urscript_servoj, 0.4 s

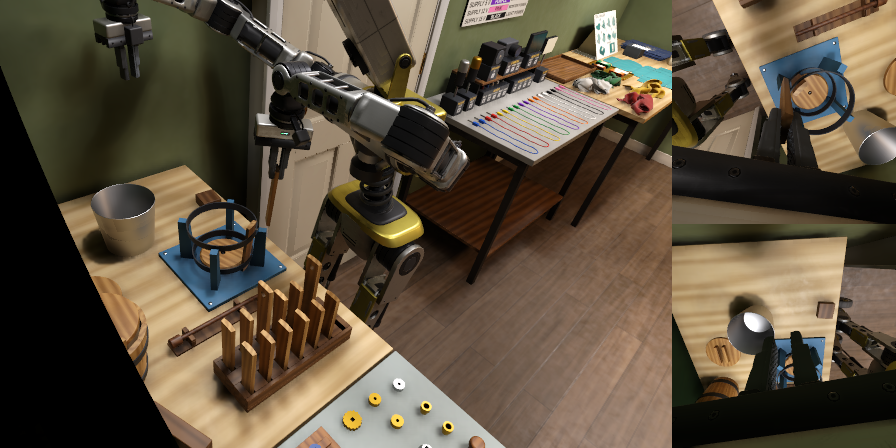R joints 128 49 -107 65 -73 111 -91, 482 -381 392, 0 0 -100, -96 -28 0, 16. L joints 126 20 -97 111 -61 82 -29, 329 14 309, 7 -3 -100, 89 -45 8, 9. Torso joints 466. Base. Camera 815 708 864, -55 -56 -62, -78 61 14
servoj([2.2294, 0.8567, -1.8736, 1.1391, -1.2682, 1.9326, -1.5813]) # right
rq_move(217) # right
servoj([2.1949, 0.3573, -1.6876, 1.9440, -1.0587, 1.4339, -0.5108]) # left
rq_move(235) # left
set_torso([0.466])
set_base([0.000, 0.000, 0.0000])

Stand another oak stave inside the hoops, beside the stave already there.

servoj([2.2287, 0.8580, -1.8736, 1.1412, -1.2678, 1.9318, -1.5803]) # right
servoj([2.1867, 0.2329, -1.6755, 1.8345, -1.0623, 1.4097, -0.5884]) # left
rq_move(255) # left
